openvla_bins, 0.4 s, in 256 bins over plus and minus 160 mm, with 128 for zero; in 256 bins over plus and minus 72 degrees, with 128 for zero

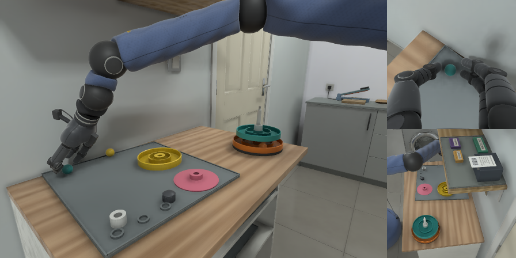R -391 99 675, -56 70 45, 20 -41 89, 43, tips 0 -33 177, 15 31 178, -15 32 178. Base. Camera 1167, 0 -96 -27

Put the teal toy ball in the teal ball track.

128 135 129 128 128 128 71 128 128 128 128 128 128 128 128 128 128 128 128
